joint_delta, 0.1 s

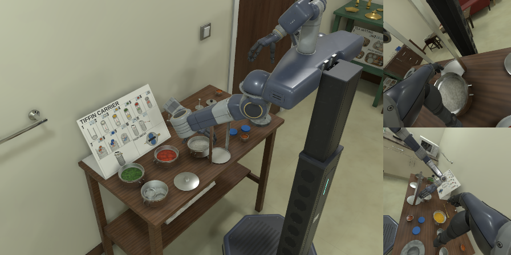R joints 66 50 -31 100 98 -115 -32, 376 -288 369, -4 31 -95, 50 83 24, 96, tips 15 -12 123, 21 106 124, 4 106 125, -13 107 122, -28 104 102. L joints 24 61 -95 49 107 -90 -121, 426 119 56, -10 -2 -99, 81 57 -9, 96, tips 15 29 113, 21 -122 113, 4 -122 115, -13 -123 111, -29 -119 90. Torso joints 664. Base. Camera -496 1176 1255, 53 -58 -62, -74 -68 0

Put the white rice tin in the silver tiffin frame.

R500500500500500500500500t500500500i500500500r500500500 L488488502474494507482500t499499501m500500500r500500500l500500500 B500500500
